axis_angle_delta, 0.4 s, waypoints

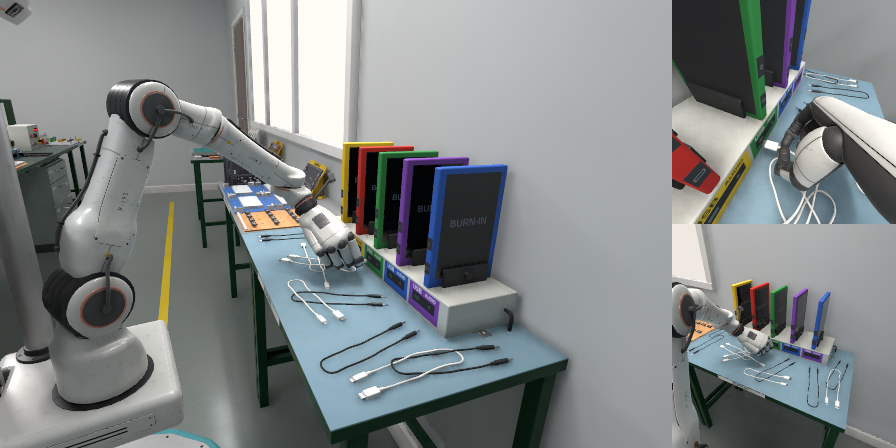R 667 69 27, 49 1 -87, -5 -100 -3, 0, tips 25 58 154, 26 78 156, 10 63 92, -14 60 82, -31 59 75. Base. Camera 150 -748 452, 47 83 -30, 88 -48 2

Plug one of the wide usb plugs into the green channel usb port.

position: 0.4 0.0 0.0; rotation: 0.17 -0.92 0.35 3.1; thumb: 0.1 0.5 -0.2; index: 0.1 -0.4 -0.2; middle: 0.0 0.0 -0.3; ring: 0.0 0.1 -0.3; little: 0.0 0.1 -0.2
base: 0.0 0.0 0.0
